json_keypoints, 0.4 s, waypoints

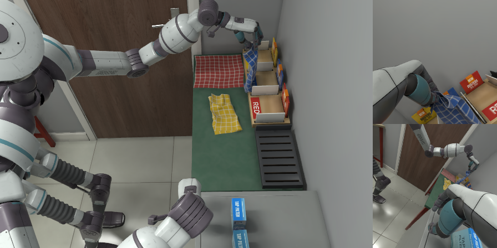R 613 -240 191, 1 0 -100, 0 100 0, 36, tips 21 30 153, 30 86 154, 6 86 155. L 878 470 248, 42 -2 -91, -90 9 -42, 0, tips 17 -45 154, 26 -61 154, 6 -60 154. Base. Camera 689 -649 1125, -8 62 -78, 100 3 -8
{"right": {"points": [612.3, -240.4, 310.5, 612.9, -268.3, 190.5, 613.1, -212.6, 190.5], "thumb": [21.2, 29.9, 153.0], "index": [29.7, 85.8, 154.1], "middle": [6.1, 86.4, 154.6]}, "left": {"points": [827.6, 472.7, 357.2, 868.9, 470.7, 244.1, 886.9, 469.0, 252.5], "thumb": [17.2, -45.2, 154.0], "index": [25.9, -61.0, 154.1], "middle": [5.8, -60.1, 154.1]}, "base": [0.0, 0.0, 0.000]}

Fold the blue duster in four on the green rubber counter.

{"right": {"points": [612.3, -240.5, 310.6, 612.9, -268.5, 190.6, 613.0, -212.4, 190.6], "thumb": [21.3, 29.9, 153.1], "index": [29.5, 86.2, 154.4]}, "left": {"points": [848.8, 472.7, 350.5, 890.4, 470.8, 237.5, 908.5, 469.1, 246.0], "thumb": [24.5, -74.2, 143.1], "index": [28.6, -44.7, 146.9], "middle": [6.6, -52.8, 150.2]}, "base": [0.0, 0.1, 0.000]}
